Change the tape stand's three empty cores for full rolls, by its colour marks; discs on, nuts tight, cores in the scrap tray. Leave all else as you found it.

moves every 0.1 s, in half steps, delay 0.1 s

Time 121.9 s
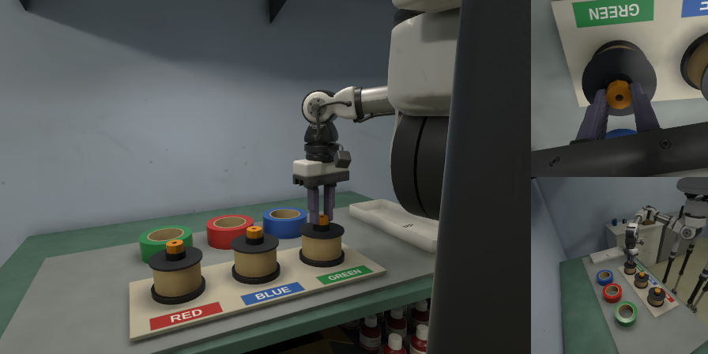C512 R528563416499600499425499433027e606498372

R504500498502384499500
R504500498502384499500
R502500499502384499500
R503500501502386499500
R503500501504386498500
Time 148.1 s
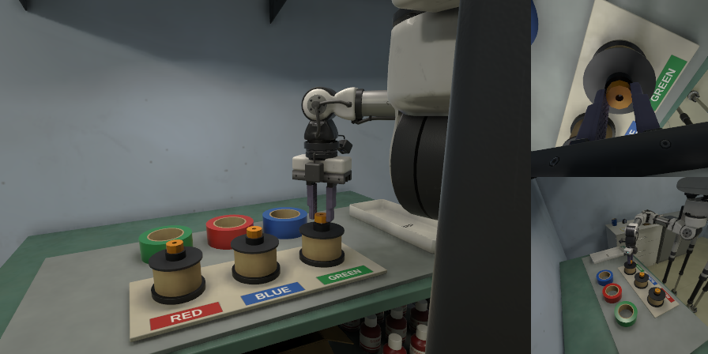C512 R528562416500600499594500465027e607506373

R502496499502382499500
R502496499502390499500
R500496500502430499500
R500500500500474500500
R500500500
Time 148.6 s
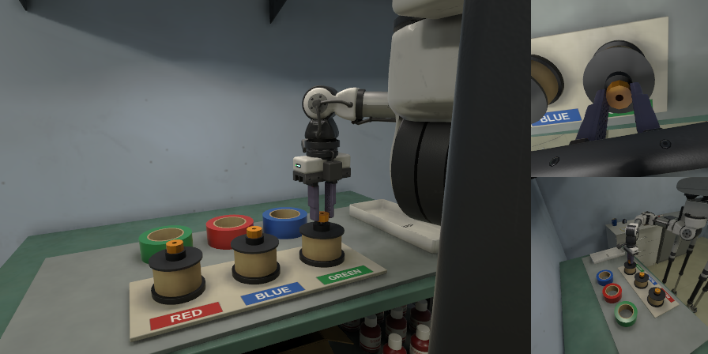C512 R529561416500600500588500548027e607509373

hold
R500496500
R500482500
R505470502500508500500
R531472511500542500500
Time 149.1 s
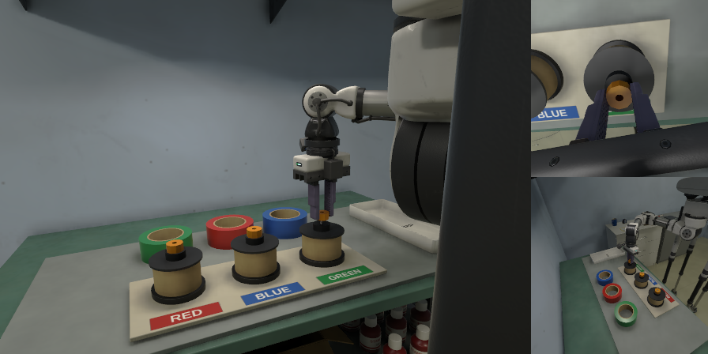C512 R529559416500600500588500548027e607507373

R556486521500580500500
R570516527500596500500
R573546528500600500500
R575560527500600500500
R573562528500600500500e525530469
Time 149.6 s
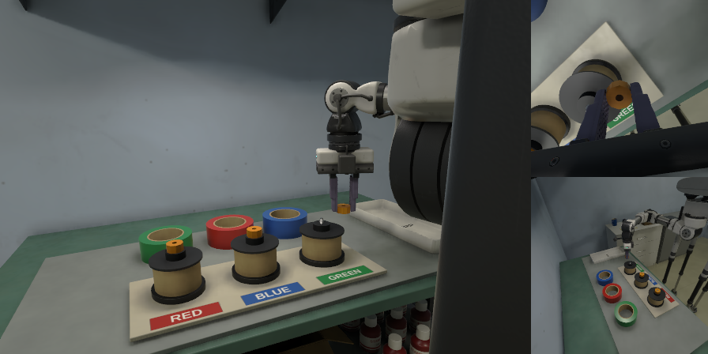C512 R545562422500600500596500473027e614507364

R565568525501600502500e520538474
R553576520503596501500e517540480
R532570510502578499500e507538487
R515556503500556500500
R504538503500530500500
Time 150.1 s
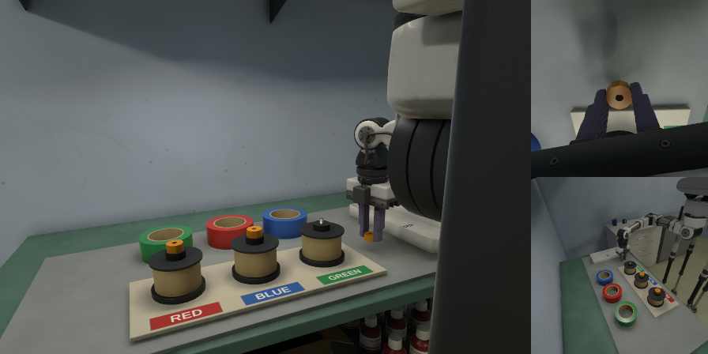C512 R558581427500600500544500410027e618517359

R500524500500510500500
R500510500
R500502500500500500517
hold
hold
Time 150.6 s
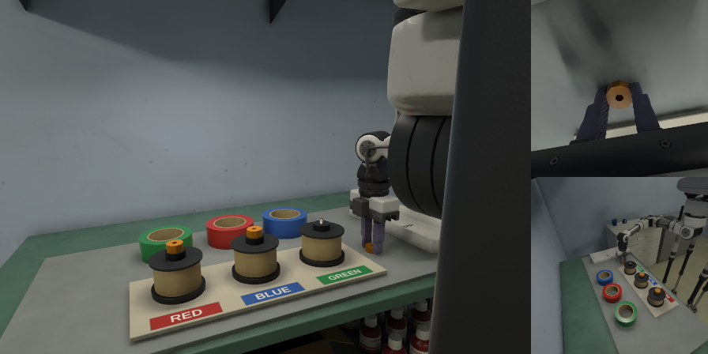C512 R559585427500600500536500407027e617519360

hold
hold
hold
hold
hold
R500474500
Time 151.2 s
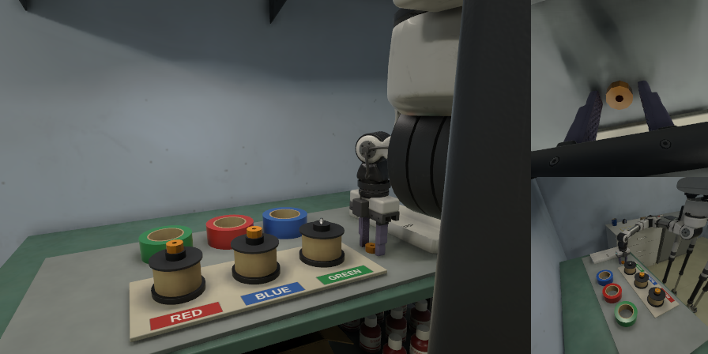C512 R559585427500600500536500407044e617519360

R495446498
R478426491
R456422484500500500506
R435434475
R419450470
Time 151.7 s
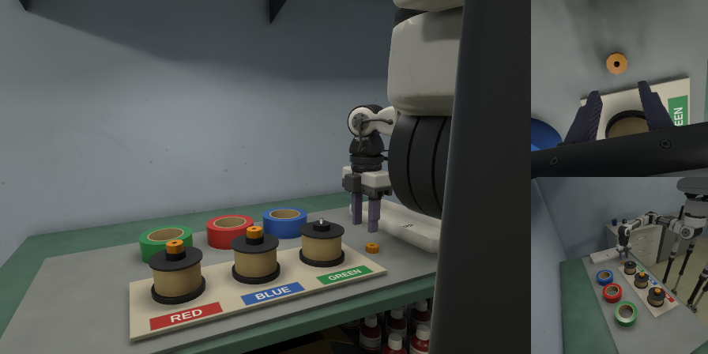C512 R550568424500600500536500407044e616510363

R411458467500498500500
R414462468
R430470473
R447476480
R469488489
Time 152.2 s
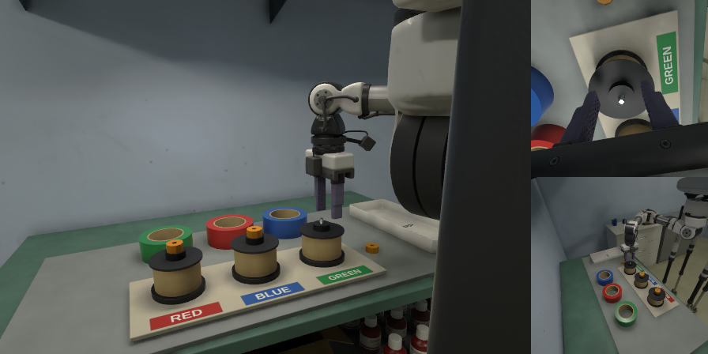C512 R530558416501600500537500407050e607503372

hold
hold
hold
R501512502
R501524502
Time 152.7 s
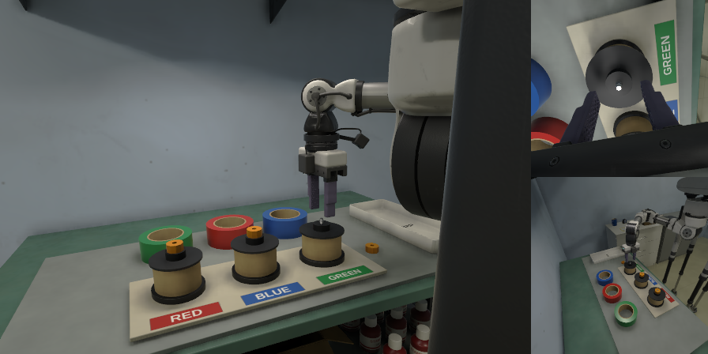C512 R528559416500600500537500407050e607504373

R501530502
R501530502
R500526500e499522503
R500520500e499520503
R500510500e502508499
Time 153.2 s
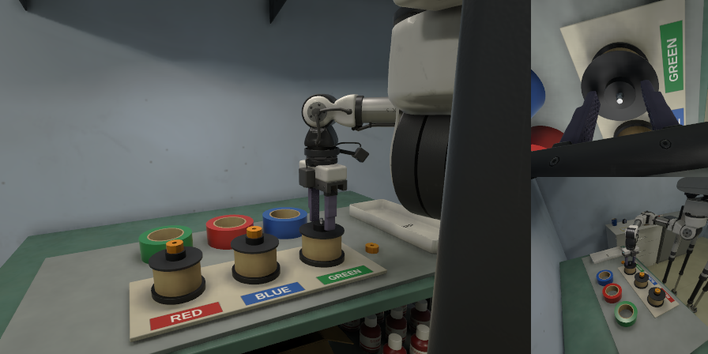C512 R529566416500600500537500407050e607509373

hold
hold
R500500500500500500460
R500500500500500500460
R500500500500500500460
hold
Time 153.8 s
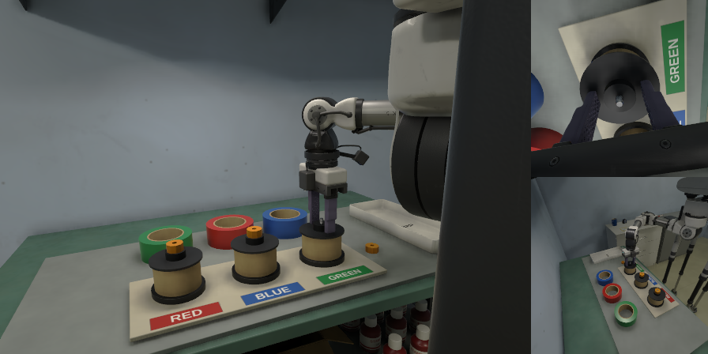C512 R529566416500600500537500407050e607509373

hold
R500500500500500500463
hold
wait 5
R500484500
R500462500
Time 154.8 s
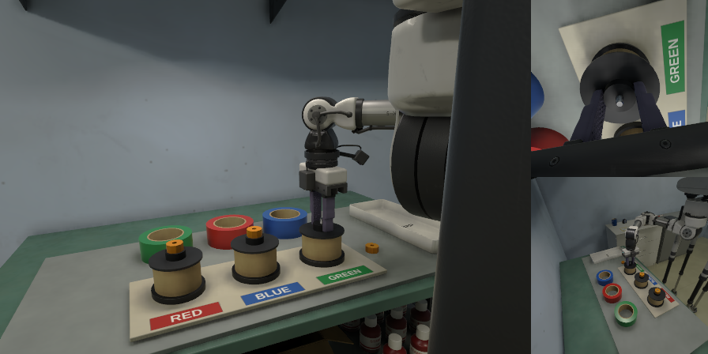C512 R529566416500600500537500407035e607508373

R500434500
R505420504
R518442527
R535478550
R544520563
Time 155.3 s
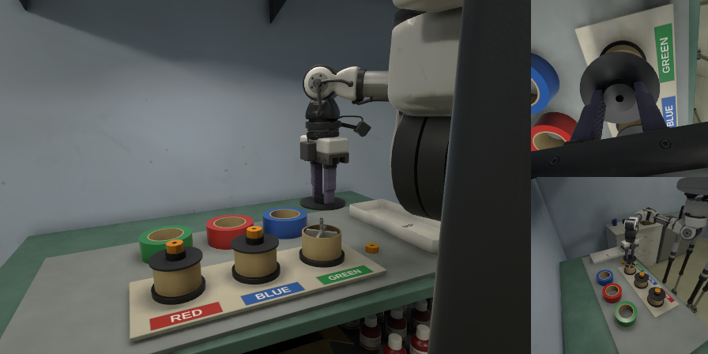C512 R531551420500600500537500407035e607501372

R547546566
R547556566
R546558566
R545560565
R545558565
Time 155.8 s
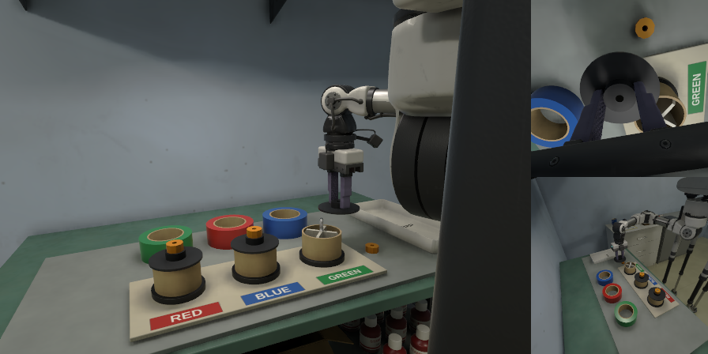C512 R544564438500600500537500407035e606509374

R546560562
R540564556
R526562538
R514552522
R506536508
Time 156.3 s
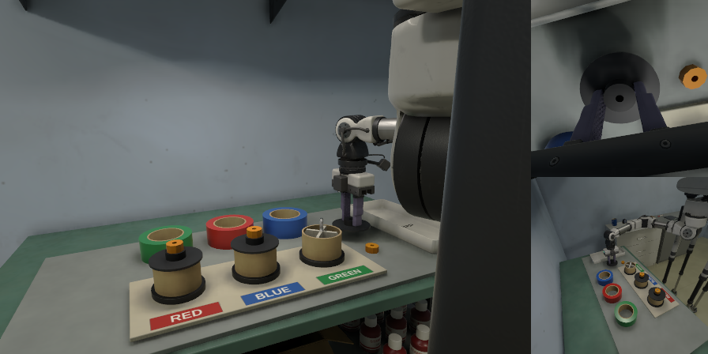C512 R554580451500600500537500407035e603517377

R501522502
R500510500
R500504500500500500515
R500500500
hold
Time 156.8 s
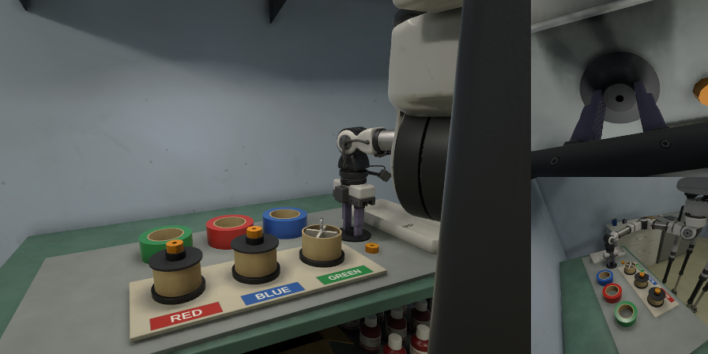C512 R554584452500600500537500407035e603518377

hold
hold
hold
R499474498
R495448494
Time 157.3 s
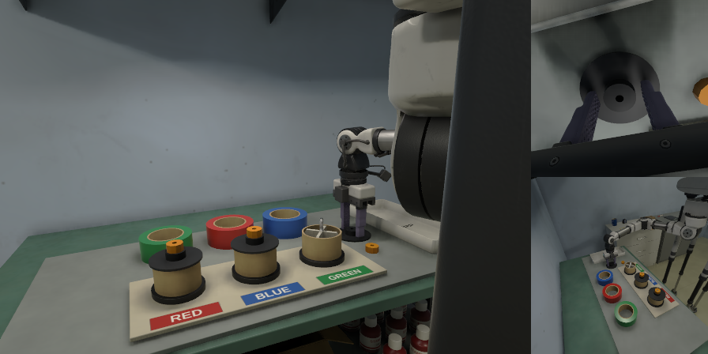C512 R554583452500600500537500407050e604517377

R483434475
R467434454500500500540e513472486
R456446437498500501540e516480483
R449462427498500501540e511484487
R444470423500500500540
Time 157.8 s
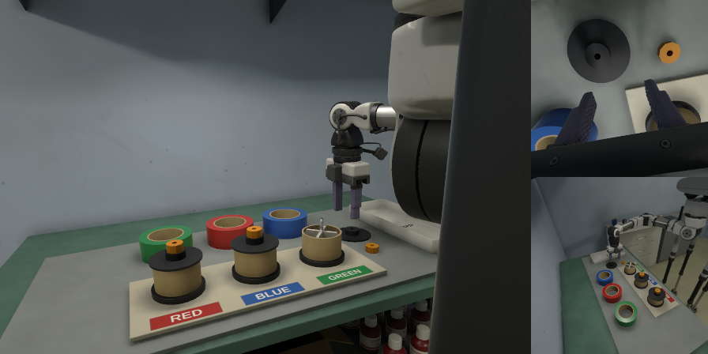C512 R545567439500600500537500407073e607510374

R444470423500500500527
R444470423
R447470424
R456476437
R467482454
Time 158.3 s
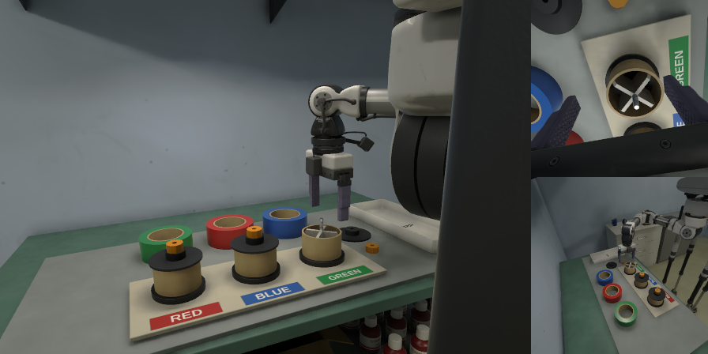C512 R531559419500600501537501407100e607505373

R481492476
R494498492498500501500
hold
R500500500
R500504500
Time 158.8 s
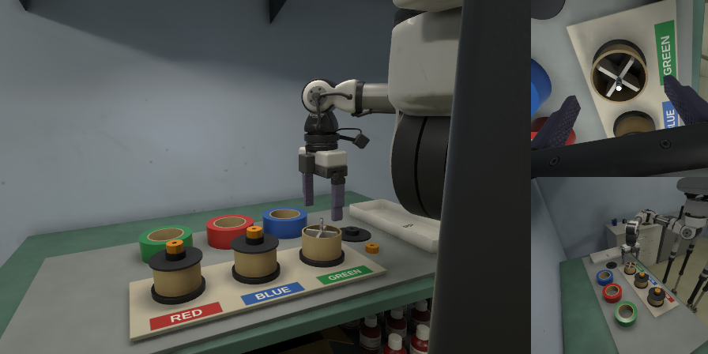C512 R529558416500600500537500407100e607504373

R501522502
R501542502
R501552502
R500552500
R500540500
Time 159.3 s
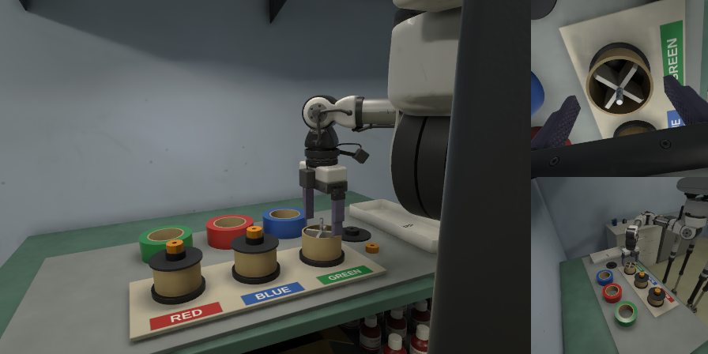C512 R529568416500600500537500407100e607509373

R500524500
R500510500
hold
hold
R500500500500500500479
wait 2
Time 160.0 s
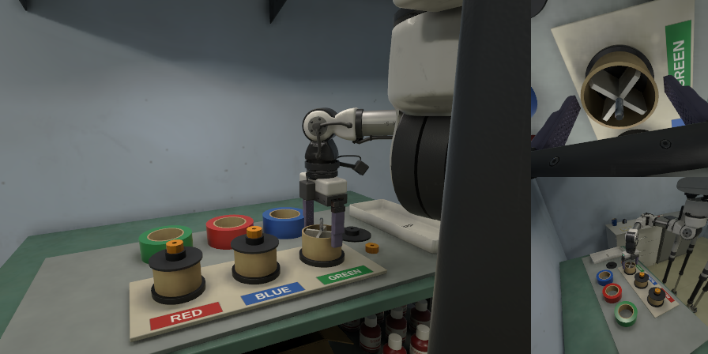C512 R529572416500600500537500407100e607511373

hold
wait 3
R500500500500500500496
hold
hold
R500482500
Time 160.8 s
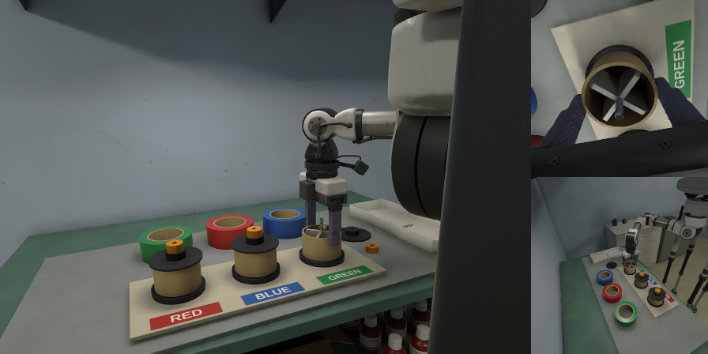C512 R529572416500600500537500407081e607511373

R500460500500502500500
R500432500500510500500e499470498
R501410502500518500500e496462500
R503400505500522500500
R512406514500522500500
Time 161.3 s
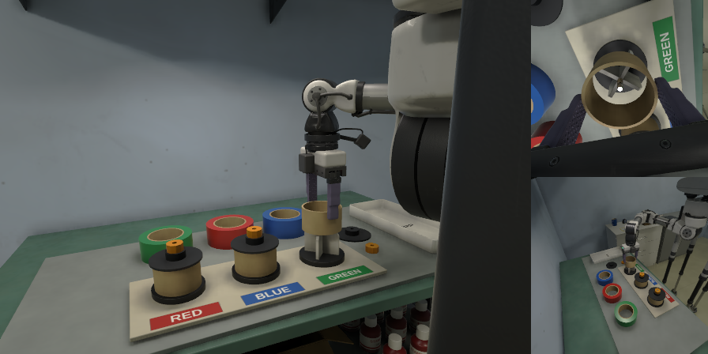C512 R529552417500600500526500403081e607502373

R532442540500522500500
R552480566500522500500
R562508576500522500500
R563520578500522500500
R563524578500520500500
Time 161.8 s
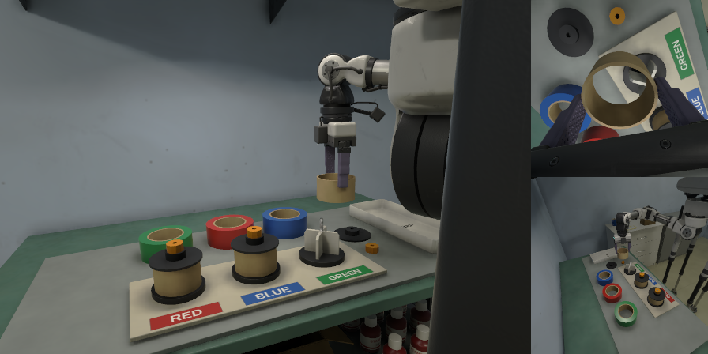C512 R542547433500600499505499400081e607499372

R563524578502520499500
R564524580502522499500
R564524580502522499500
R563526578502522499500
R561526579502522499500
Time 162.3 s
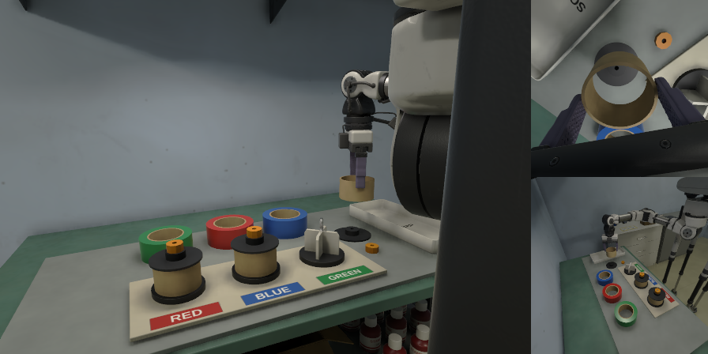C512 R559553454499600499485499401081e603503376

R564524580502522499500
R563524578502522499500
R561524579502520499500
R560524577502520499500
R552520566502518499500
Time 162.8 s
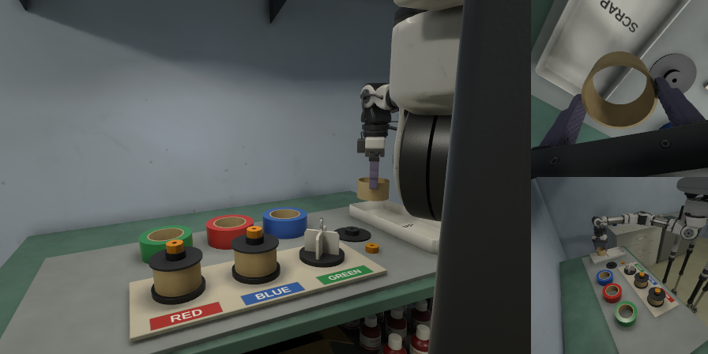C512 R576560475499600499465499406081e591506387

R536514549501512497500
R518508527
R507504510502502499500
R503500501
hold
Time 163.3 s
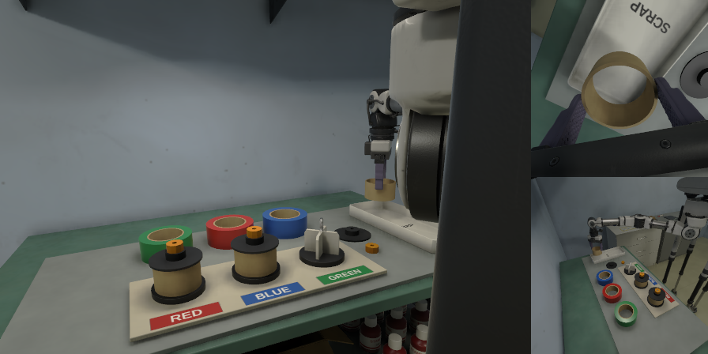C512 R582562481500600500460500409081e584507391

R498502501
R499518503
R501534502
R501540502
R500540500
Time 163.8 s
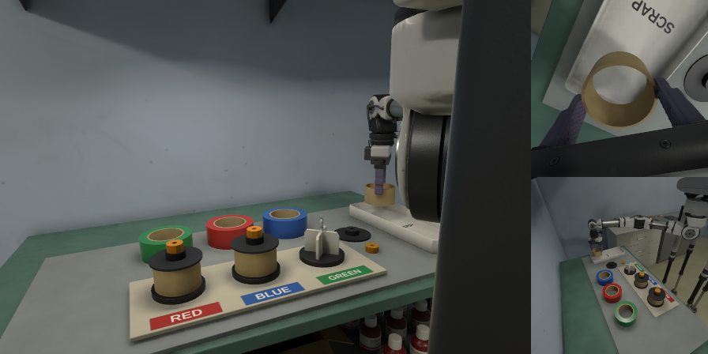C512 R582568482500600500460500409081e584510392

R498540501
R500538500
R500530500
R500520500
R500510500
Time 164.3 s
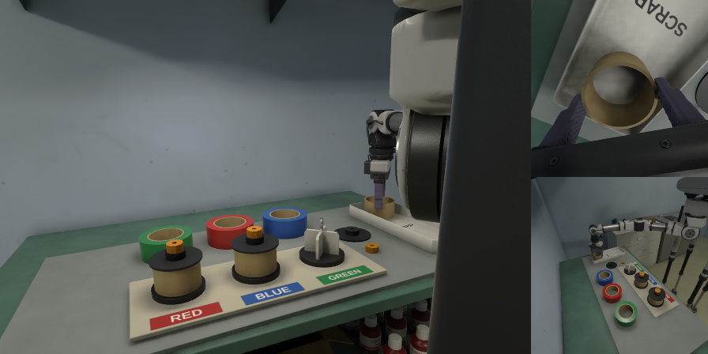C512 R582577482499600500460500408081e584515392

R500502500500500500516
hold
hold
hold
hold
hold
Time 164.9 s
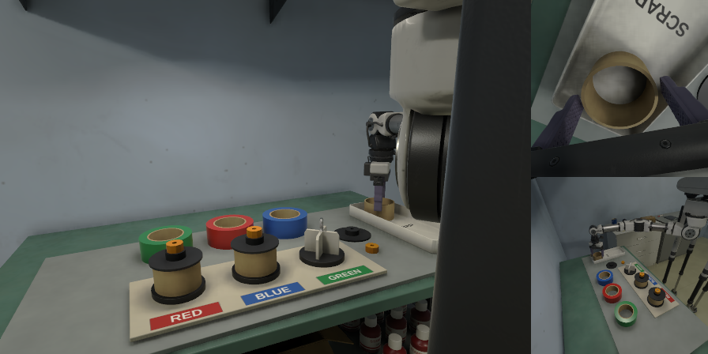C512 R582577482500600500460500408097e584515392

hold
hold
R500472500
R495444498500498500500
R473428487500492500500
R447432476500486500460
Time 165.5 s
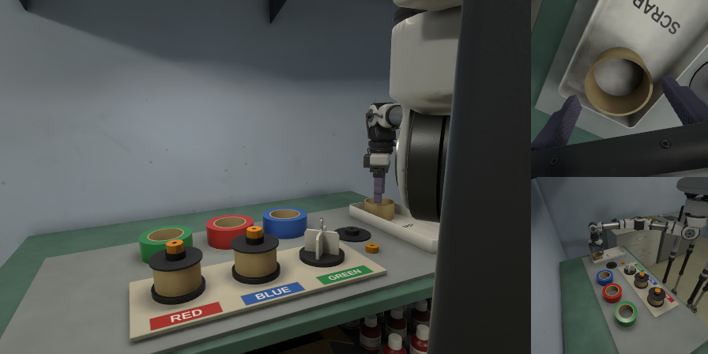C512 R579567480500600500462500407097e585510391

R422458466500484500460
R405488459500484500460
R397504457500484500500
R397504454498484501460
R397504454498484501466e498510501
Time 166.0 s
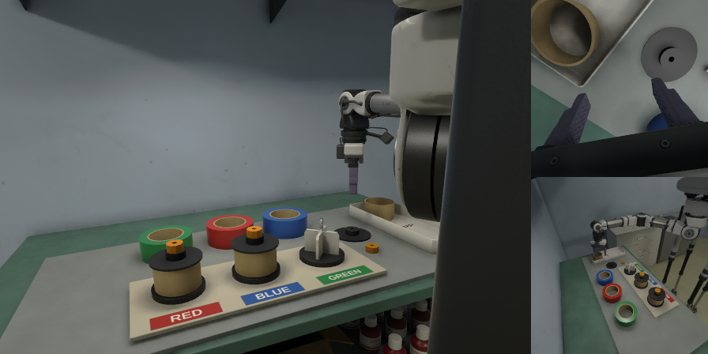C512 R554562470500600500477500403059e590506388

R396504455498484501500e488510508
R396506455500482500500
R397506457500482500500
R398504456498484501500
R398504456498484501500
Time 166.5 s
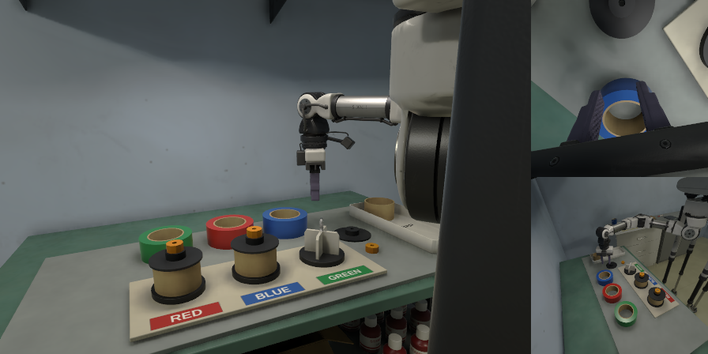C512 R526563458500600500493500400040e585507391

R398504456500484500500
R396504455500484500500
R396504455498484501500
R398506456498484501500
R398506456501484502500
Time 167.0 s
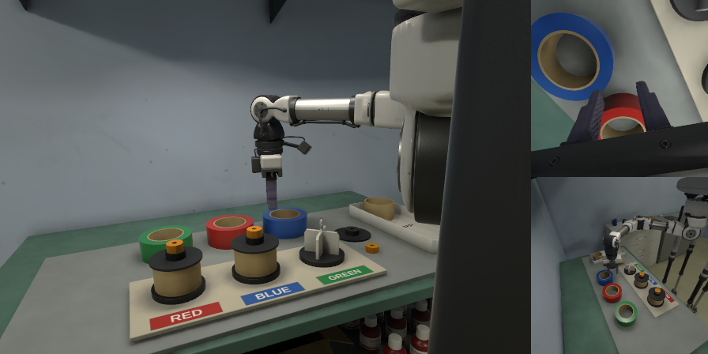C512 R498564446501600500508500400040e572507397

R398504456501482502500
R398502456500482500500
R396504455500484500500
R396504455500484500500
R398504456500484500500
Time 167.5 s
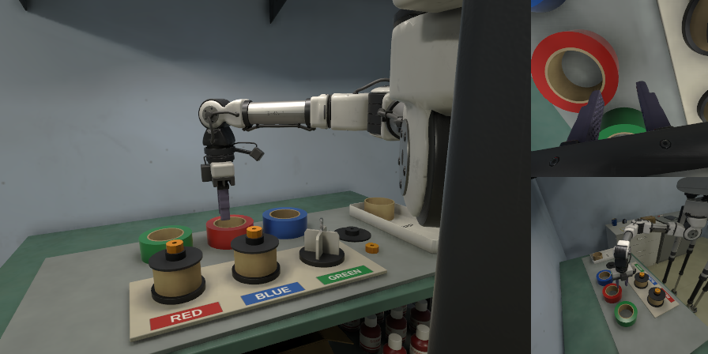C512 R470565434501600500524500403040e553507402

R398502456499484503500e420510507
R401502457499484503500e419512504
R416504464500486500500
R437502474500490500500
R469500487
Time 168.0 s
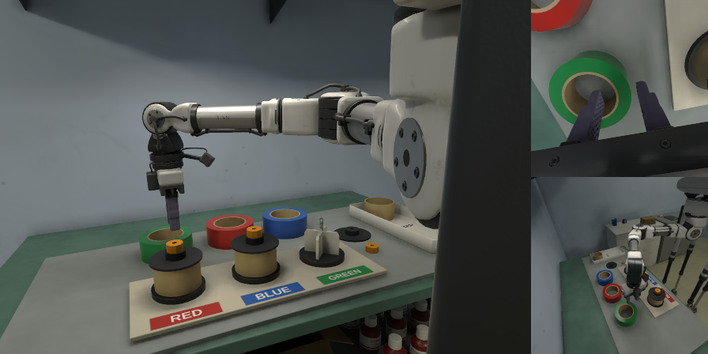C512 R446566424501600500536499407040e533509402

R491500496
hold
hold
R503524501
R505548502
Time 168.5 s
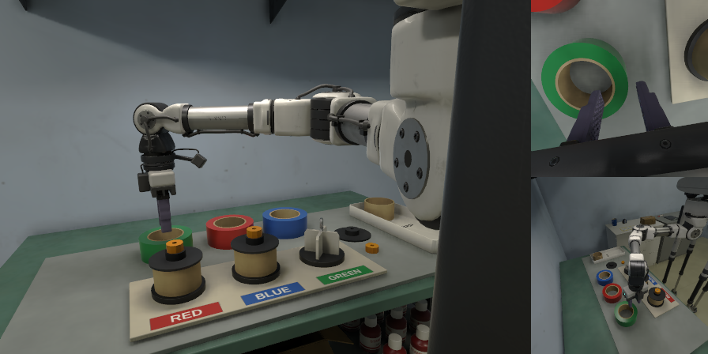C512 R445568423500600500537500407040e532510402

R504558503
R501556502
R500540500
R502524499
R500510500
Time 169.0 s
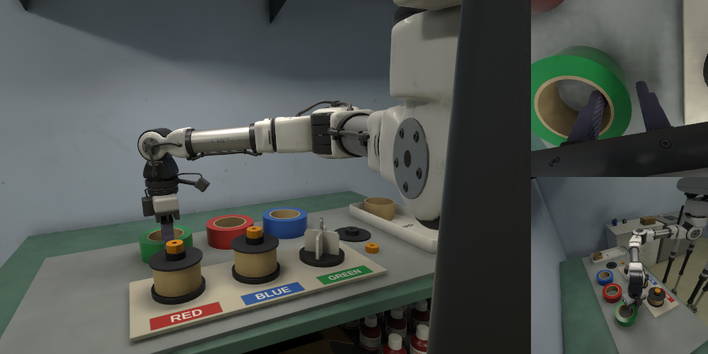C512 R445580423500600499537499407040e532516402

hold
hold
R500500500502500499460
hold
hold
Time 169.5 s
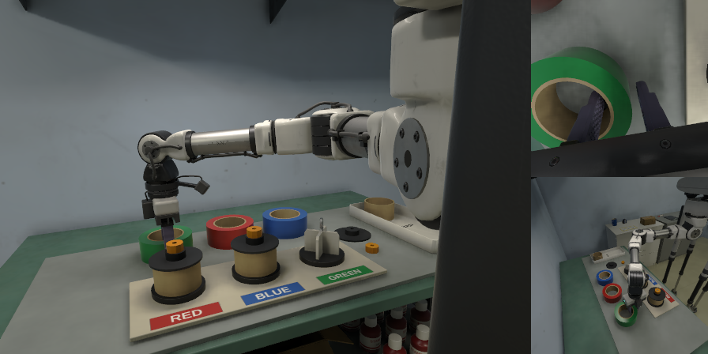C512 R445581423500600500537500407031e532516402

hold
hold
hold
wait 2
R500482500
R502460499
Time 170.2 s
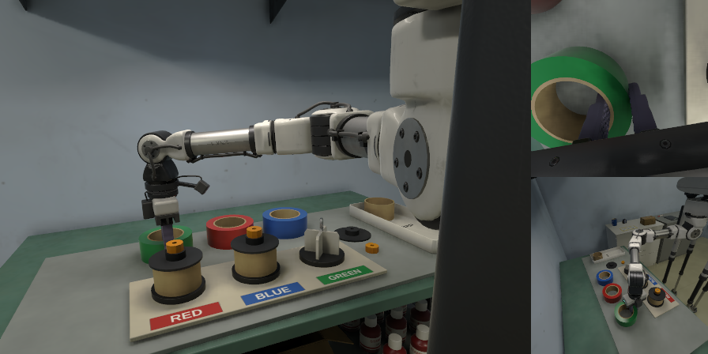C512 R445580423501600500537500407023e532515402

R509428500501500502500
R522408495
R551418489
R579444484
R596466482
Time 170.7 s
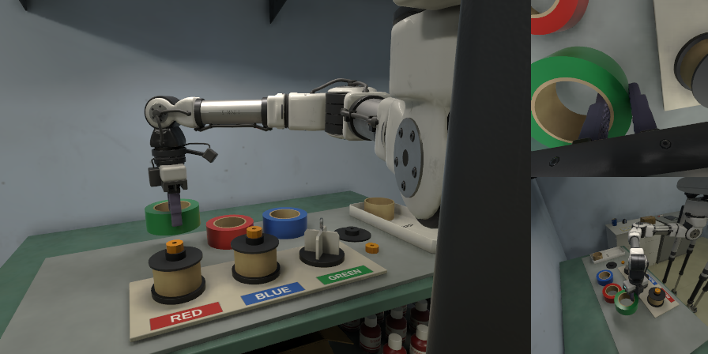C512 R456561421500600500537500407023e544505402

R602476479
R603478478
R603480478e598498476
R604480480
R604480480
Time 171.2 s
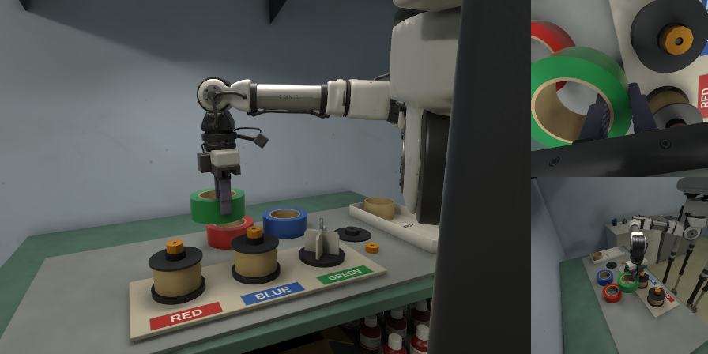C512 R484555415500600500537500407023e571503397

R603478478
R602478479
R603478481
R604478480
R604480480
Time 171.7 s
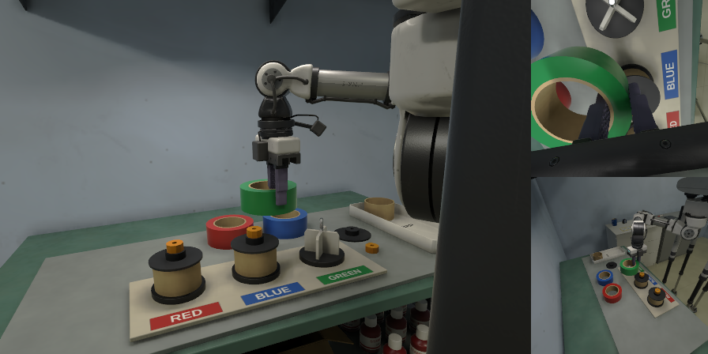C512 R512549409500600500537500407023e597502382

R600484480
R592510482
R576538486
R546554492
R514552497
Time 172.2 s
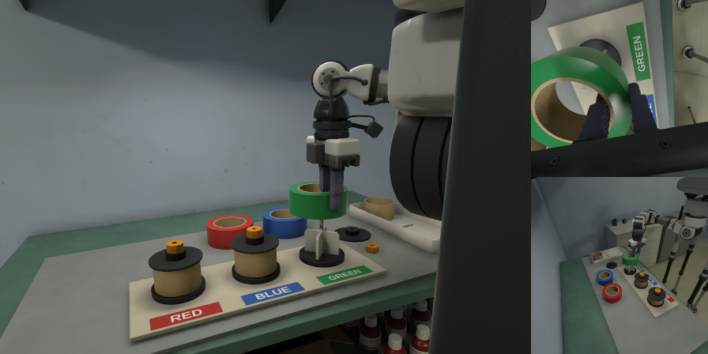C512 R533554405499600500537500407023e613508366

R500532500
R500510500
hold
R500498500
R498500501
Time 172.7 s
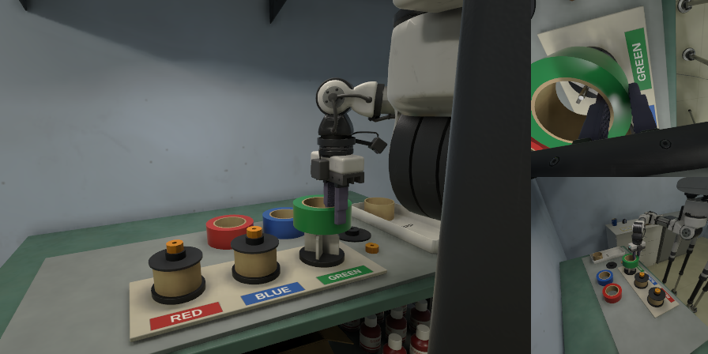C512 R533559405500600500537500407023e613510366

R498516501
R500534500e500524500
R500540500e502528499
R500540500
R500540500
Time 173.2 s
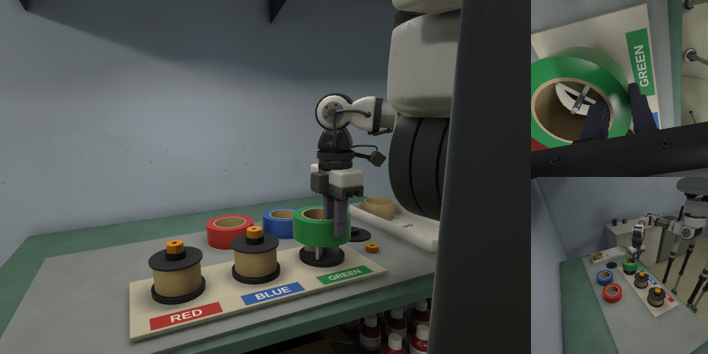C512 R533568405500600500537500407023e613515366

R500538500
R500530500
R500518500
hold
R500502500500500500511
